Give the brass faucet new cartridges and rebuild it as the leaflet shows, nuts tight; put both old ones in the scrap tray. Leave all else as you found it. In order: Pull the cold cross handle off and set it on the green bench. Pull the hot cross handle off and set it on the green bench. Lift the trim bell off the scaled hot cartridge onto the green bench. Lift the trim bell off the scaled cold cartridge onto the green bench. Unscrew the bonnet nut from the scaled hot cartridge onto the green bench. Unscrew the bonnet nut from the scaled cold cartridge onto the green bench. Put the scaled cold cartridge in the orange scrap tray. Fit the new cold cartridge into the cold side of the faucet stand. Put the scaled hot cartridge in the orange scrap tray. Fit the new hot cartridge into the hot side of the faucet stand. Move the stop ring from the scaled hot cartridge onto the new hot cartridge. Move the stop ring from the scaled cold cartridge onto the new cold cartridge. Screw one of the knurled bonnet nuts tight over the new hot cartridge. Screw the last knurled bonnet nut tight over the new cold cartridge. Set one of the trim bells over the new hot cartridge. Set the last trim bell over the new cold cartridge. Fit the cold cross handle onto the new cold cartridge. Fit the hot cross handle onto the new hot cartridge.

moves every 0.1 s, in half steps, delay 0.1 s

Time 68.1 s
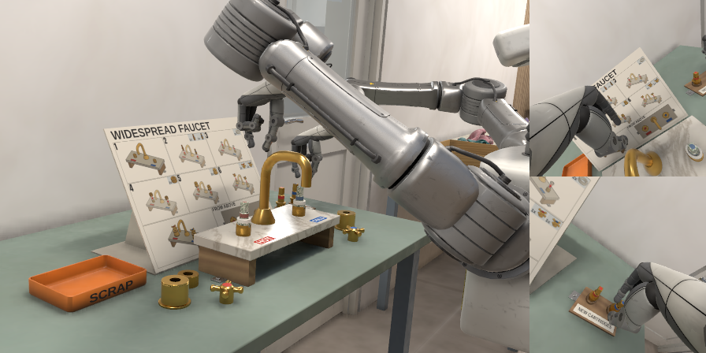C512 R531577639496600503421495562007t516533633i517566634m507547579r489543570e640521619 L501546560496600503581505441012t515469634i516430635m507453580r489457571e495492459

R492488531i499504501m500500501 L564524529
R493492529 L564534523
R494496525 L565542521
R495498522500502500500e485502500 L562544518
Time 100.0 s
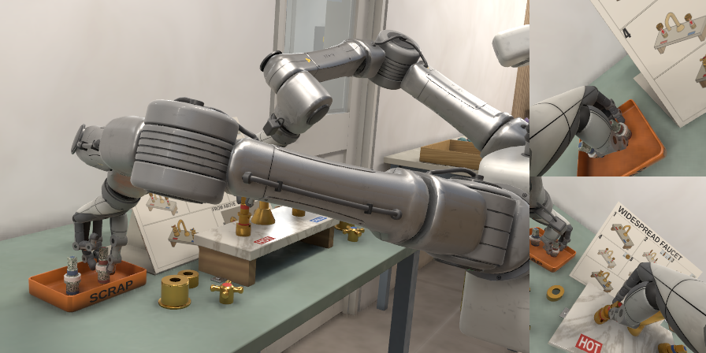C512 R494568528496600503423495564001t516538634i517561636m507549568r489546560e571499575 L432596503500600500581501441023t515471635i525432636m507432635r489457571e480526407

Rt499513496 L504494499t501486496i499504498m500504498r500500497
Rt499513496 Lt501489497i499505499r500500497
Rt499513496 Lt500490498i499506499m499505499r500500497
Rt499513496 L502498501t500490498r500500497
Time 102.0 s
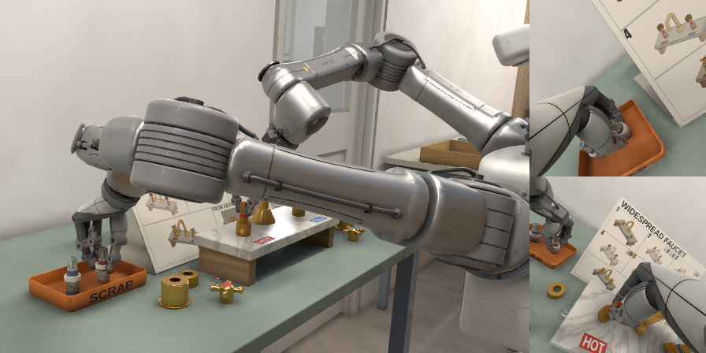C512 R494573528496600504424495564001t516538634i517561636m507549568r489546560e570500574 L432595503500600501581501441020t516468634i525432635m507432635r489454560e480526407

R504500501t499513496 Lt500489497
Rt499513496 Lt500489497
Rt499507498i501494498 L502494501t500489497
Rt500499500i500499500 L504488501t500489497
R504498501i500501500 L504480501t499489497
R504496501t500499500 L504472501t499489497i499506499
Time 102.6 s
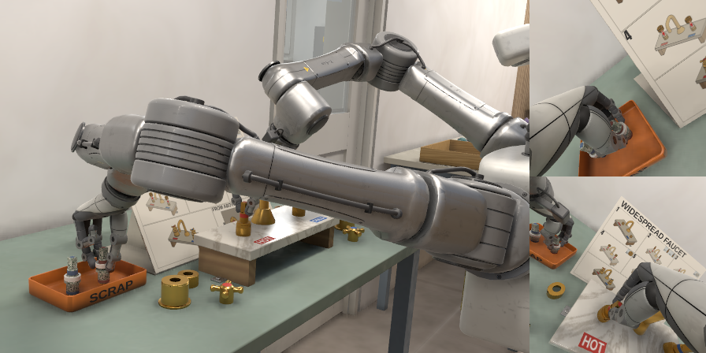C512 R494573528496600504424495564002t516537634i517561636m507549568r489546560e570500574 L432595503500600500581501441020t516468634i525432635m507432635r489454560e480525407

R502490501i500501500 L502466501t499489497
R502482501t500499500i500501500 L503464499t499489497
R504466499t500497500i500503500 L503458499t499489497
R504448499t499494500i499507500m500499503r500499503 L504448501499500497500t499489497
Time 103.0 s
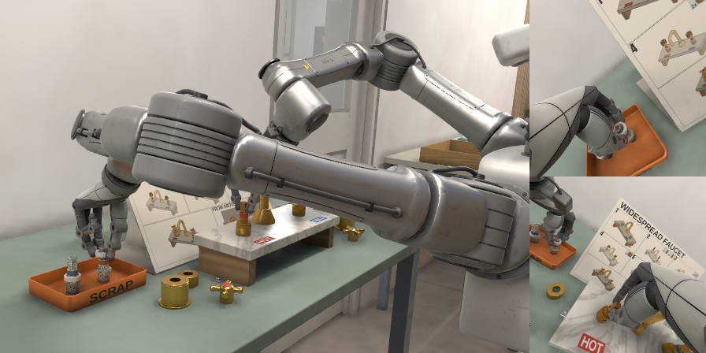C512 R494571528496600504423495564004t516535634i517563636m507549568r489546560e571498574 L432588503499600500581501441020t516468634i525432636m507432635r489454560e481523406

R501440509t499492500i499510500m500500505r500498506 L508444502t499489497
R495444522500498500500t498490500i499511500m500497505r500497507 L513448504500500500500t499489497
R486454542500494500500t498490500i499511500m500499506r500499506 L522454509t499489497
R479466565499492502500t499492500i500509500m499501505r500500505 L537458516t499489497
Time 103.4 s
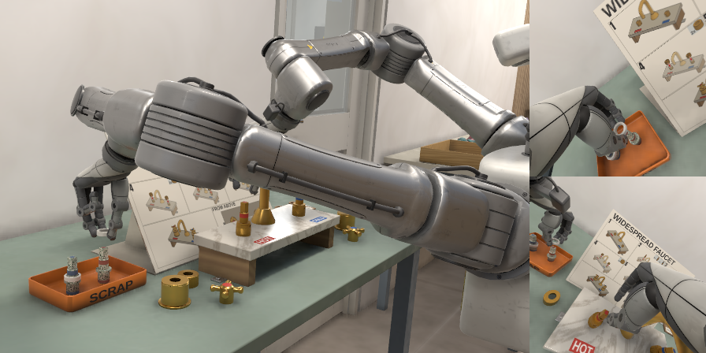C512 R493561530496600504423495564017t515527634i516573636m507547572r489544566e574495575 L433579503500600500581500441020t516468634i525432636m507432635r489454560e482520406

R474478586499492502500t499496500m499501506 L552462521t499489497
R472484600500492500500m500500502r500500502 L565466525t499489497e506474514
R479492603500490500500m500500502 L573472528t499489497
R492498603499488502500m500500501 L577472529t499489497
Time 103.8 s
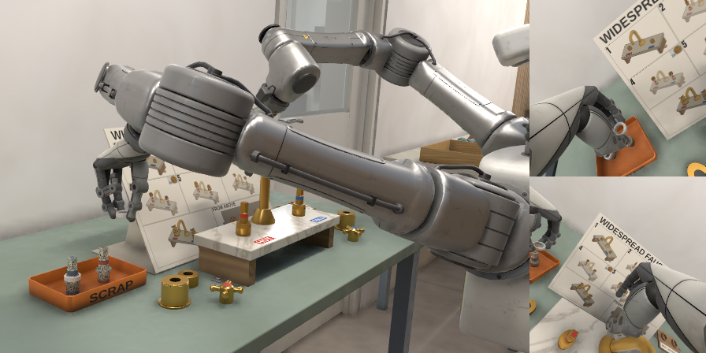C512 R488555546496600503420495559029t513520634i516582636m507547579r489544571e579498584 L442571507500600501581500441020t516468634i525432636m507432635r489454560e483516407

R512510599499488502500 L576472531t499489497
R533520595499488502500 L574472530t499489497
R552530586500488500500 L574474530t499489497
R567536580500486500500 L577474529t498489497
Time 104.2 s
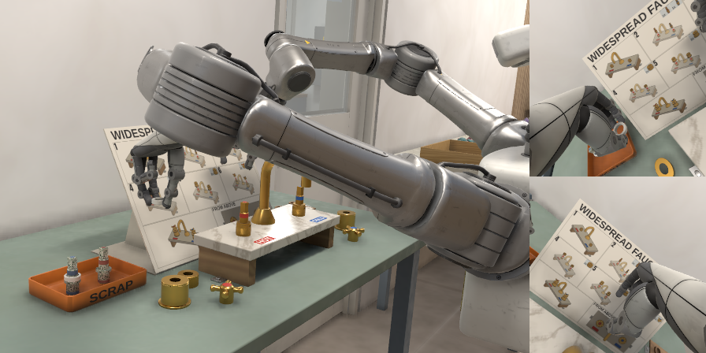C512 R489557566496600503415495552029t513519634i516582636m507547580r489544571e589504596 L457566513500600501581501441020t516468634i525432636m507432635r489454560e484511410

R576540571500486500500e585528561 L577472529t498489497
R582544564500486500500e590528554 L577472529t498489497
R583544561500488500500e590530548 L576472531t498489497e507470542
R584546559500488500500e593532543 L575474528t498489497
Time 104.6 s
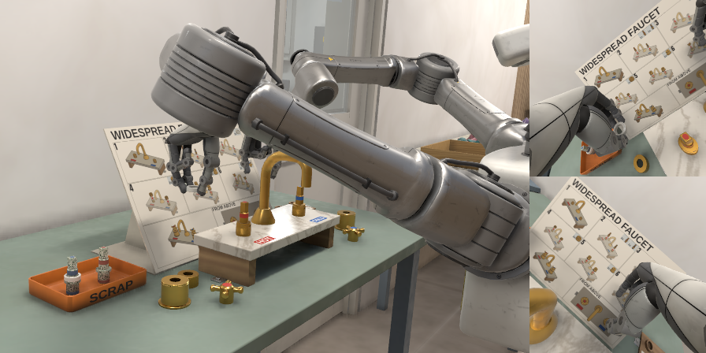C512 R505567583495600503410494542029t513519634i516582636m507547580r489544571e612511611 L474560520500600501581501441020t516468634i525432636m507432635r489454560e486505418

R584544559498488499500 L571476527t498489497
R582544558498488499500 L565482525t498489497
R582544558498488499500 L556490522t498489497
R579544555501490498500 L547498517t498489497
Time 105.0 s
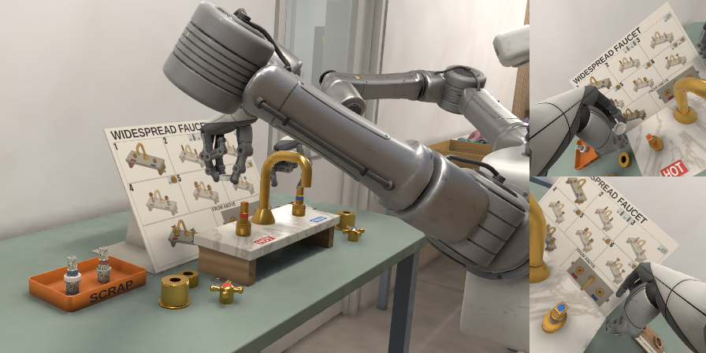C512 R520575594494600502407494535029t513519634i516582636m507547580r489544571e627515617 L487556525500600500581500441020t516468634i525432636m507432635r489454560e487500424

R573540549501492498500 L536508512t498489497
R560532541500494500500 L523518505t498489497
R547524530498494499500 L512524502t498489497
R531516521 L504520499t498489497
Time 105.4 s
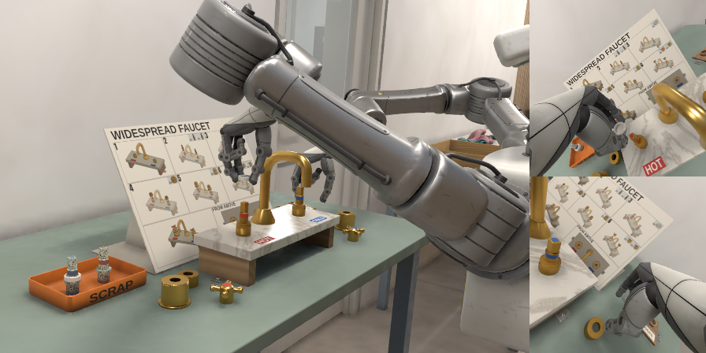C512 R535584604494600502405494529029t513519634i516582636m507547580r489544571e645521619 L494558528500600500581500441020t516468634i525432636m507432635r489454560e487499430

R518508510 L501512498t498489497
R508502502 Lt498489497
Lt498489497
Lt498489497
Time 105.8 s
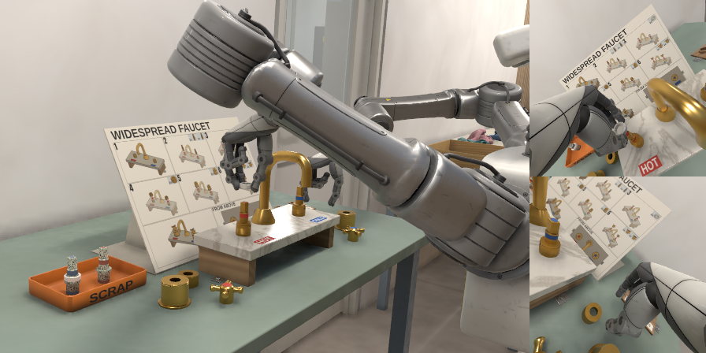C512 R540586607495600501404495528029t513519634i516582636m507547580r489544571e650523619 L495561528500600500581500441020t516468634i525432636m507432635r489454560e487500431

Lt497489497
Lt497489497
L499500496t497489497
R499498496 L497500495t497489497
R497498495 Lt497489497
Lt497489497
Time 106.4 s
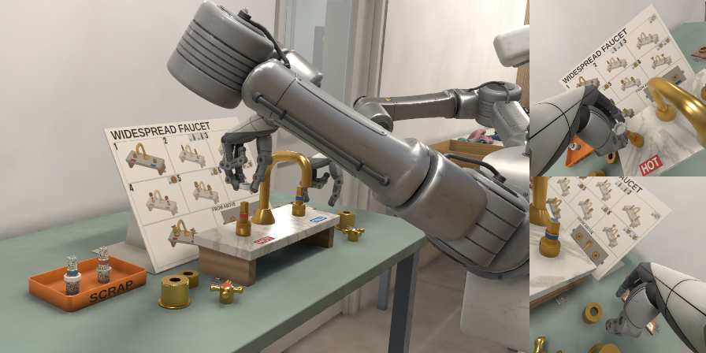C512 R539586607495600501404495528029t513519634i516582636m507547580r489544571e650523619 L494561528500600500581500441020t516468634i525432636m507432635r489454560e487500430

L501498496t497489497
Lt497489497i499507498
Lt497489497
Rt500497501i500504501m500500505 Lt497489497
Rt498488501i503512501m499505524 Lt497489497
Rt496478500i506522500m498530546 Lt497489497
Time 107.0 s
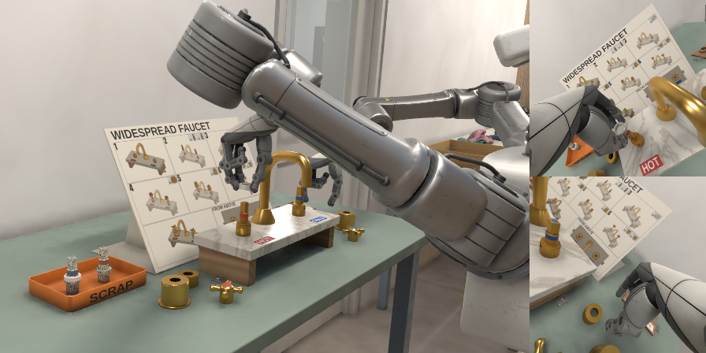C512 R539586607495600501404495528030t513519635i516583636m507547581r489544571e650523619 L494561528500600500581500441020t516468634i525432636m507432635r489454560e487500430

Rt496476498i506524498m500557546 Lt497489497
Rt497483497i506516498m501552527 Lt497489497
Ri504508499m502535507 Lt497489497
Rm501515500 Lt497489497m500505498
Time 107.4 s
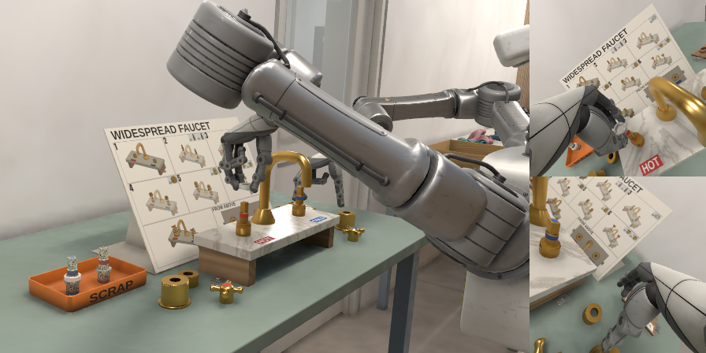C512 R539586607495600501404495528099t509492633i524611635m506602635r489544571e650523619 L494561528500600500581500441020t516468634i525432636m507432635r489454560e487500430

Lt497489497
Rt501504501i500499500m500497500 L501500498t497489497
Rt501508501i500496500m500492500 L501508498t497489497
R501498498501500498500t502511501i500494500m500489501 L501516498t496489497
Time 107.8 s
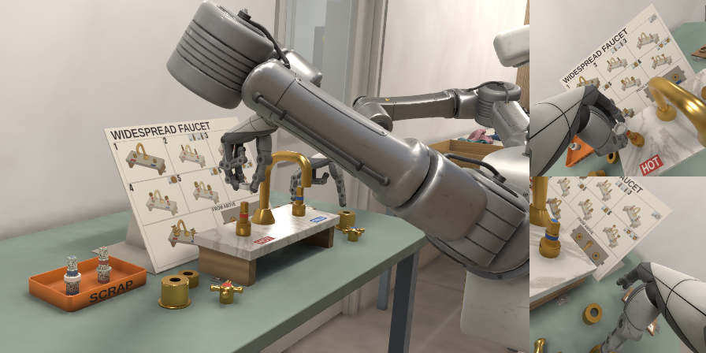C512 R539586607495600501404495528103t509491633i525610636m507611635r489544571e650523619 L494561528500600500581500441020t516468634i525432636m507432635r489454560e487500430

Rt502511500i500494499m500489500 L501522498t496489497
Rt502510500m500489500 L501524498t496489497
Rt502510500i500495499m500489500 L501526498t496489497
Rt502510500i500493500m500490500 L501526498t496489497
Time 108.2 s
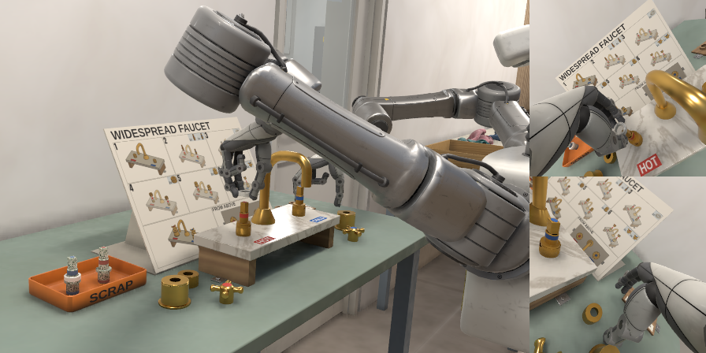C512 R539586607496600501404496528075t511506634i525600636m507595635r489544571e649523619 L494566528500600500581500441020t516468634i525432636m507432635r489454560e485502431

Rt502511500i500490500m500490500 L501532498t496489497e495508509
Rt501508500i500489500m500495500 L501538496t496489497
Rt500502500i500490500m500495500 L503538499t496489497
Rt500502500i500496500 L501534498t496489497
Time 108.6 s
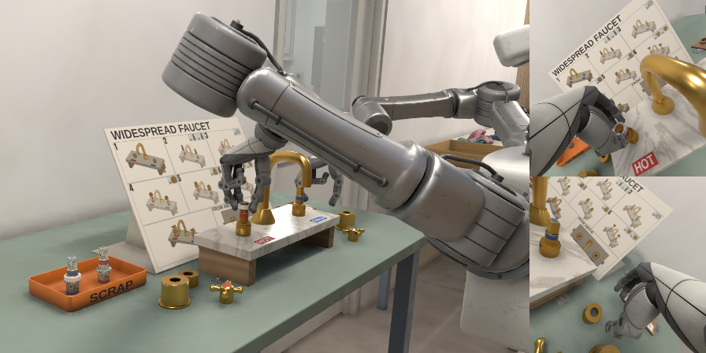C512 R539586607496600501404496528052t513518634i525588636m506584635r489544571e649523619 L494573528500600500581500441020t516468634i525432635m507432635r489454560e484504433

Ri500496500 L501524498t496489497
Rt500502500i500498500m500498500 L501516496t496489497
Rt500507499i500495499m500496499r500500498 Lt496489497
Rt500501500i500499500m501500500r500499500 Lt496489497m500504499
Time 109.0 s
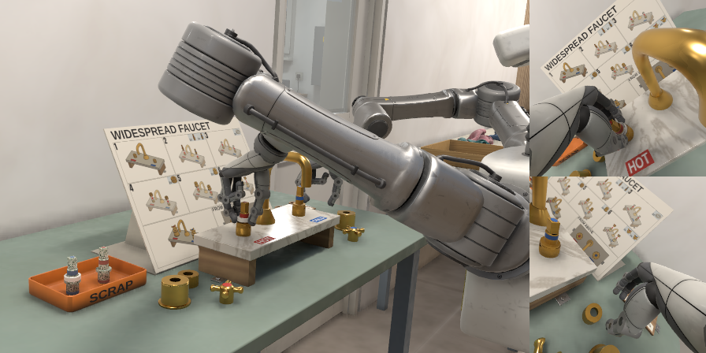C512 R539586607496600501404496528046t514520634i525583636m506581635r489544571e649522619 L494578528500600500581500441020t516468634i525432635m507432635r489454560e483506434

Rt500499500m500502500r500500501 Lt496489497
Lt496489497
Rm500501500 Lt497491497i499505498m500503499
Lt499497500i500502500m500501500
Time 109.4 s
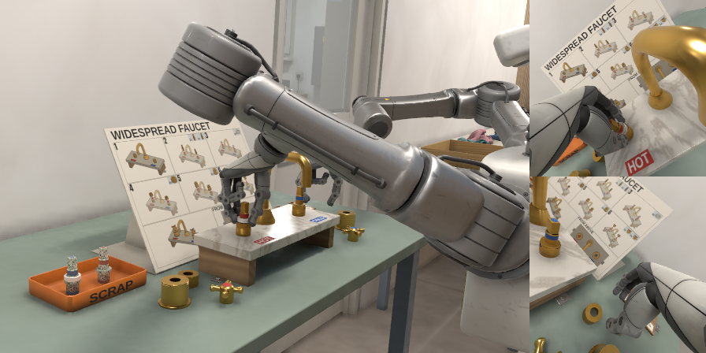C512 R539586607496600501404496528045t514520634i525582636m507582635r489543571e649523619 L494578528500600500581500441020t516468634i525432635m507432635r489454560e483506434

L501498498t500501500i500499500m500499500
hold
L501494498i500499500m500499500
L501486496t500501500i500499500m500499500
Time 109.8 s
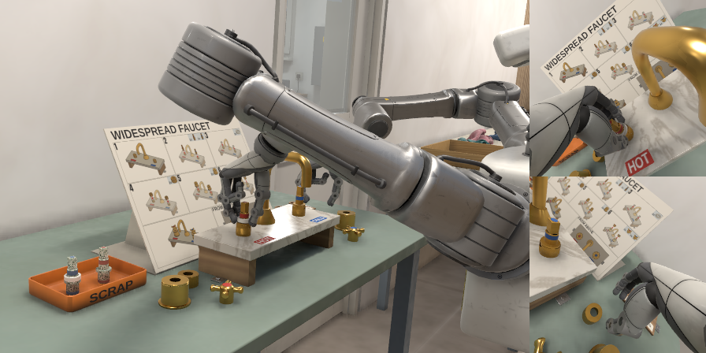C512 R539586607496600501404496528046t514520634i525582636m507582635r489544572e649523619 L494578528500600500581500441023t515470634i526431636m507431635r489454560e483506434

L501474496t500503500i500497500m500497500
L501456496t499506500i500493500m500493500r500501503
L501442498t499505500r500502506
L499434497t500502500r500503507
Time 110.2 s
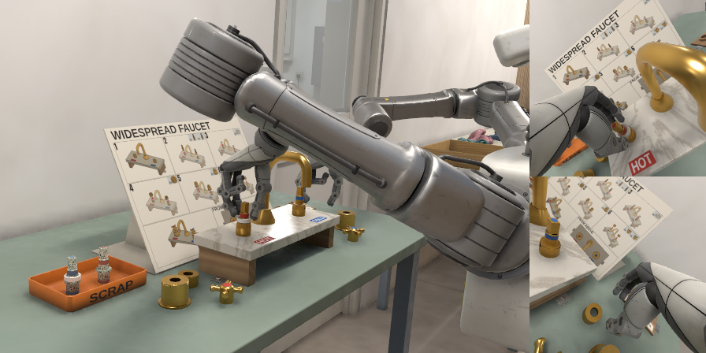C512 R539586607496600501404496528046t514520634i525582636m507582635r489544572e649523619 L494571528500600500581500441033t514474634i526426636m507426635r489455562e485503432

L495438496r500501506
L483452488r500500505
L467470479r500500503
L446490466e500510456
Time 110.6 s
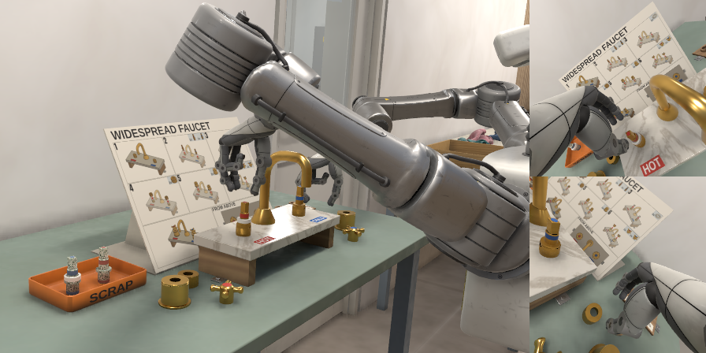C512 R539586607496600501404496528046t514520634i525582636m507582635r489544572e649523619 L493561527500600500581500441036t514475634i526423636m507424635r489456569e486501429

L429504458r500500501
L415514451
L410520448
L406522445
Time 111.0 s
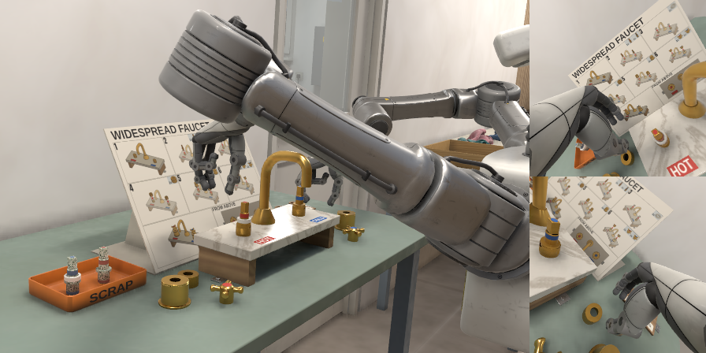C512 R539586607496600501404496528046t514520634i525582636m507582635r489544572e649523619 L477562518500600500581500441036t514475634i526423636m507423635r489456571e485506415

L408522447
L408522447e501526456
L410522448
L408522447
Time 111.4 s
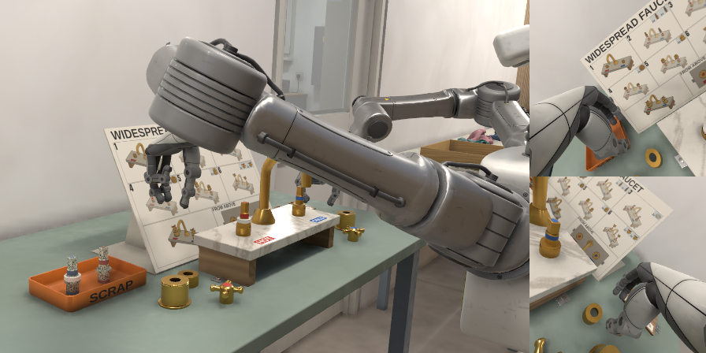C512 R539586607496600501404496528046t514520634i525582636m507582635r489544572e649523619 L460566509501600500581499441036t514475634i526423636m507423635r489456571e485511407

L408522447
L408522447
L409522450
L415526451
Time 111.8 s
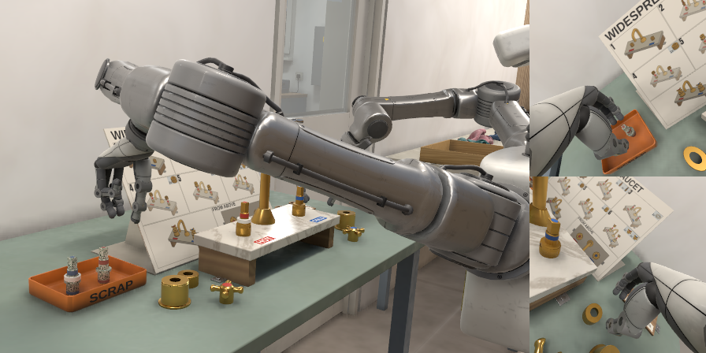C512 R539586607496600501404496528046t514520634i525582636m507582635r489544572e649523619 L438572497501600500580499441036t514475634i526423636m507423635r489456571e485518399

L426530457
L445538468
L467542479e492516504
L484538491
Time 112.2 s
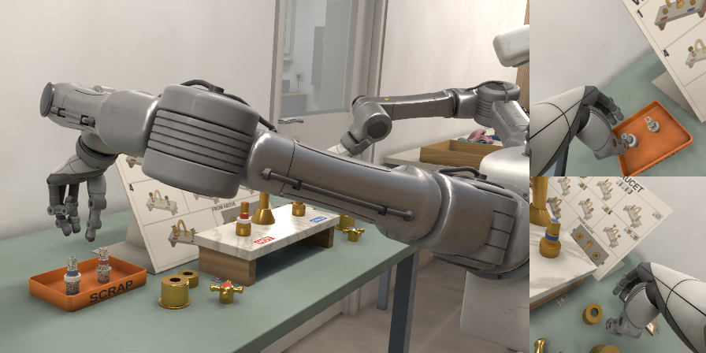C512 R539586607496600501404496528046t514520634i525582636m507582635r489544572e649522619 L424579490501600500580499441036t514475634i526423636m507423635r489456571e484523398

L497526497
L503514499
hold
hold
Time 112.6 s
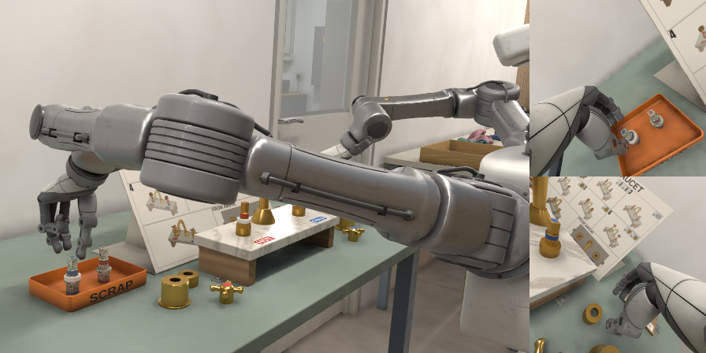C512 R539586607496600501404496528046t514520634i525582636m507582635r489544572e649522619 L422584489500600500581500441036t514475634i526423636m507423635r489456571e484524398

hold
L502498501
hold
L503498503
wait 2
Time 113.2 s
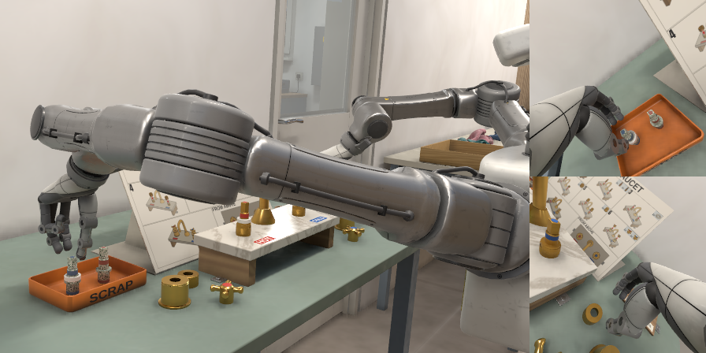C512 R539586607496600501404496528046t514520634i525582636m507582635r489544572e649522619 L422584490500600500581500441036t514475634i526423636m507423635r489456571e484524398

hold
L501508498
L497522497
L496540499
L500550500t500499500i500503500m500501500
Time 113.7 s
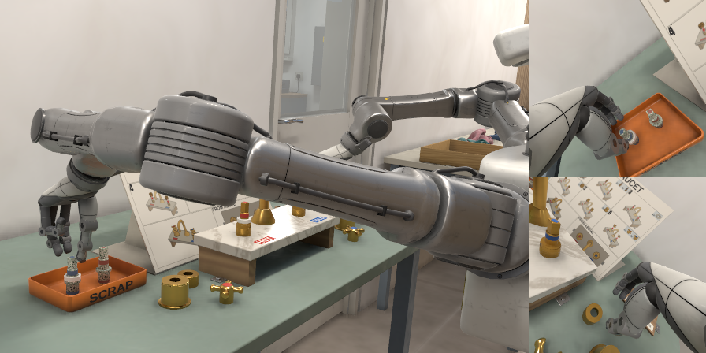C512 R539586607496600501404496528046t514520634i525582636m507582635r489544572e649522619 L422586489500600500581500441036t514475634i526423636m507423635r489456571e484525398

L503546499t501495500i500506499m500505500
L503532499t501492500m500508500
L503514499t501496500i500505500m500504500
Lt500502500m500504500
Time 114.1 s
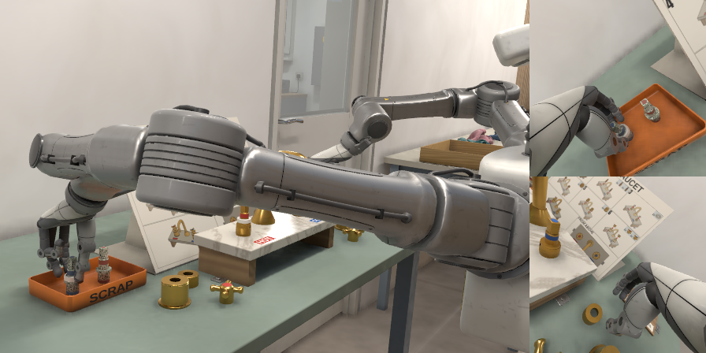C512 R539586607496600501404496528046t514520634i525582636m507582635r489544572e649522619 L422596489500600500581500441024t515470634i526429635m507430635r489456571e482528399

Li500504500m500503500
L502496501t500497500i500501500m500501500
Lt501490498i499502499m500502499r500500498
Lt501485497i499504499m500504498r500500497
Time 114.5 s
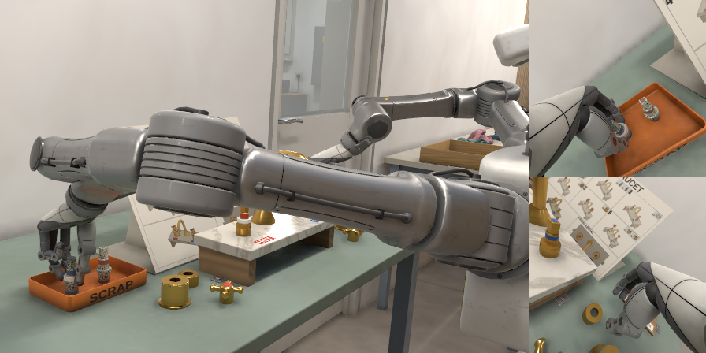C512 R539586607496600501404496528046t514520634i525582636m507582635r489544572e649522619 L422596489500600500581500441023t515470634i526432635m507432635r489456571e482528399

L503496499t501488497i499505498m500505498r500500497
Lt500489497i499507498m500506498r500500497
Lt500489497r500500497
Lt500489497r500500497
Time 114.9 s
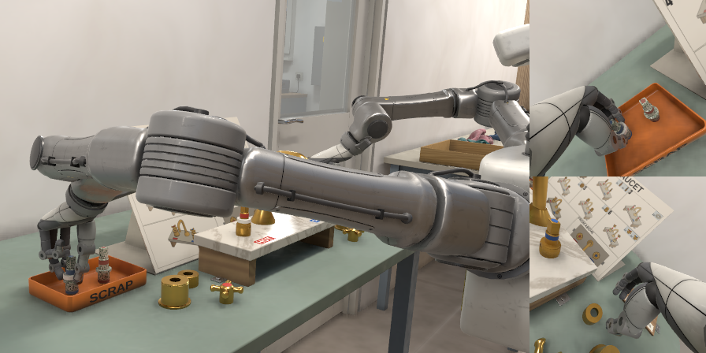C512 R539586607496600501404496528046t514520634i525582636m507582635r489544572e649522619 L422595489500600500581500441020t516468634i525431635m507432635r489456567e482528399

Lt500489497r500500497
L503490499t500489497r500499497
L503480499t500489497r500499497
L502466501t500489497r500499497
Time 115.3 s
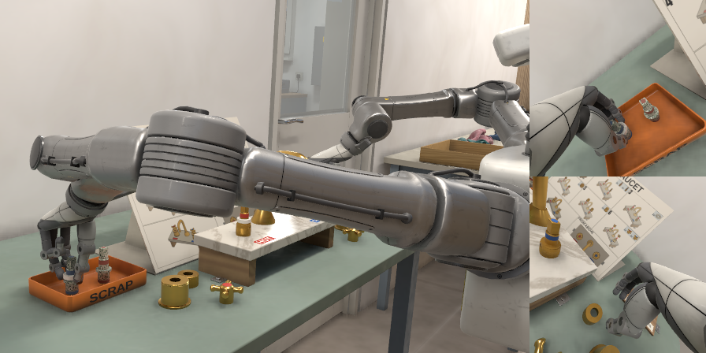C512 R539586607496600501404496528046t514520634i525582636m507582635r489544572e649522619 L422595489500600500581500441020t516468634i525432635m507432635r489456564e482528399

L502456501t500489497r500499498
L503442499t500489497
L503430499t500489497r499498499
L510418507t500489497e505470510
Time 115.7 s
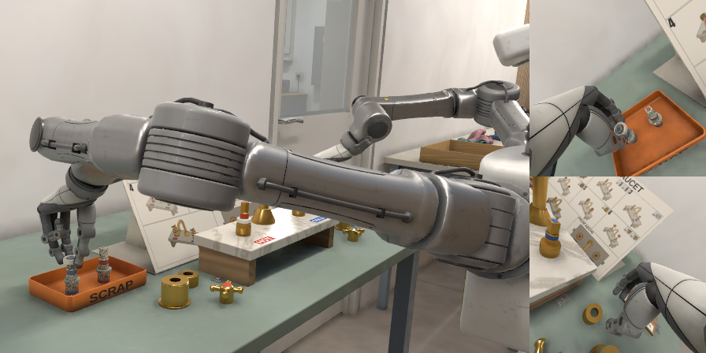C512 R539586607496600501404496528046t514520634i525582636m507582635r489544572e649522619 L422585489500600500581500441020t516468634i525432635m507432635r489454561e484524398

R503498499 L521414519t500489497
L538418538500502500500t500489497
L554428555498504499500t499489497
L566440570498506499500t499489497
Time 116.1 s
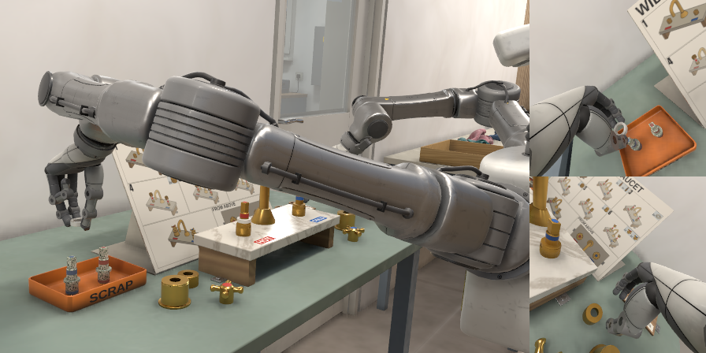C512 R539586607496600501404496528046t514520634i525582636m507582635r489544572e649522619 L427569495500600501580500440020t516468634i525432635m507432635r488453560e485518401

L572454576t499489497
L575464579500504500500t499489497e495470553
L577468580500506500500t499489497
L579472580500506500500t499489497
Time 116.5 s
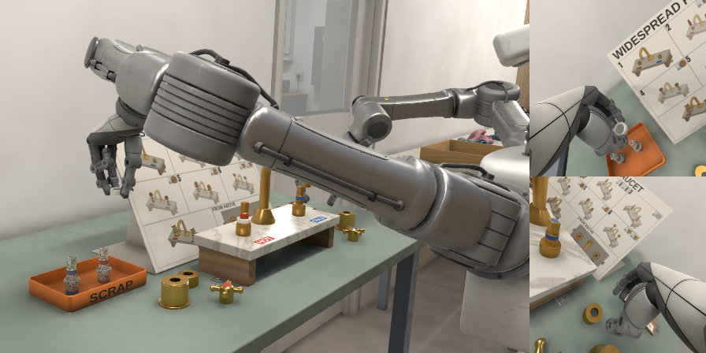C512 R539586607496600501404496528046t514520634i525582636m507582635r489544572e649522619 L439560508500600500579500438020t516468634i525432635m507432635r488453560e484513409

L579474580500506500500t499489497
L579474582500506500500t499489497
L577474580500506500500t499489497
L579472580500506500500t499489497e506472578
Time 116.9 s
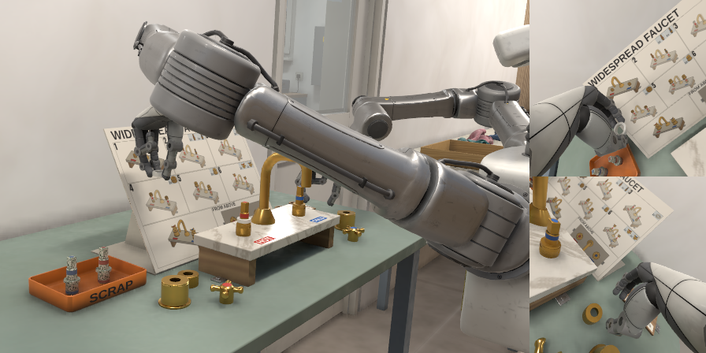C512 R539586607496600501404496528046t514520634i525582636m507582635r489544572e649523619 L455555525500600500576500435020t516468634i525432635m507432635r488453560e483508421

L579472580503506499500t499489497e510472579
L579474580503506499500t499489497
L580476576500506500500t499489497
L584480573500506500500t499489497
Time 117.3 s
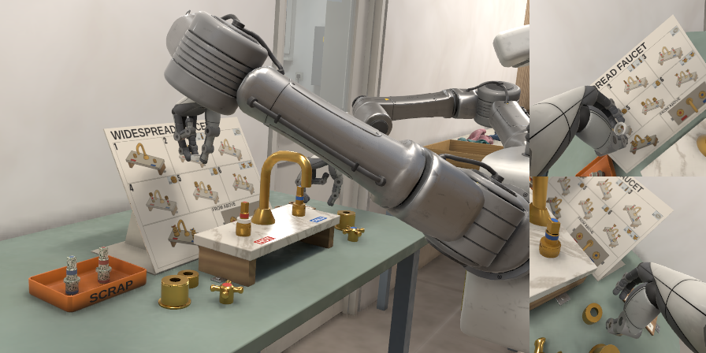C512 R539586607496600501404496528046t514520634i525582636m507582635r489544572e649523619 L471550542500600500573500432020t516468634i525432635m507432635r488453560e485502437

L589484571t498489497
L593492564502504501500t498489497
L597496559502506501500t498489497e529480572
L600506547502506501500t498489497
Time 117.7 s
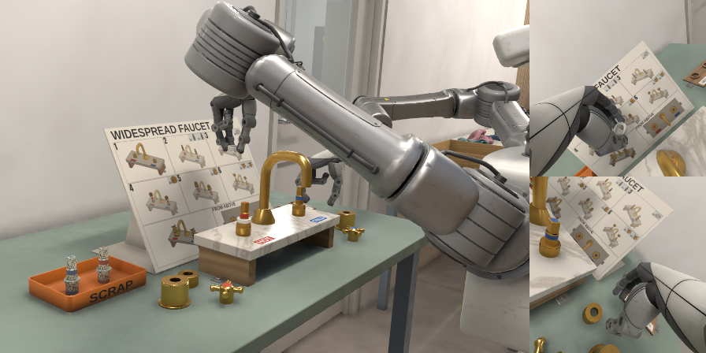C512 R539586607496600501404496528046t514520634i525582636m507582635r489544572e649523619 L492547559500600500571500429020t516468634i525432635m507432635r488453560e492497456

L605514538500506500500t498489497i500506499
L604522529t498489497
L601528524500504500500t498489497
L585538517t498489497i499505498
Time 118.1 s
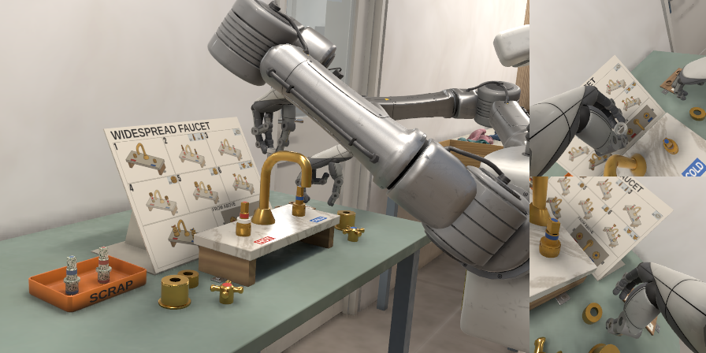C512 R539586607496600501404496528046t514520634i525582636m507582635r489544572e649522619 L513551567500600500568500427020t516468634i526432635m507432635r488453560e498494468

L562544510t498489497
L532542504501502498500t498489497
L513534500t498489497
L503520497t498489497
